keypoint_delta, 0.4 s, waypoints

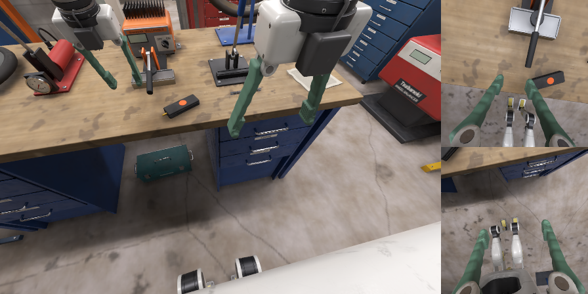R 90 212 197, 0 100 0, 98 0 21, 124. L -265 265 401, -4 99 16, 98 0 21, 52. Camera 1254, 0 83 56, 100 0 0

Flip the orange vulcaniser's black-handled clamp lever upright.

R500500500500500500500501500 L529552547493491534493491534
